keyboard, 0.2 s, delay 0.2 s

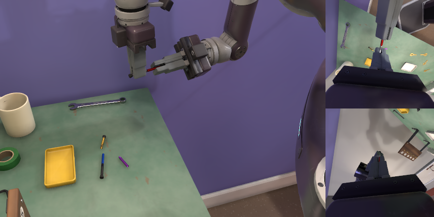R -8 404 664, -86 0 -51, 38 66 -65, 5. L -54 397 637, 3 100 2, 51 0 -86, 5. Camera 614, 0 62 78, 100 -1 0

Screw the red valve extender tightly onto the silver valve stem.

R> k22 l13 x1 L> x5
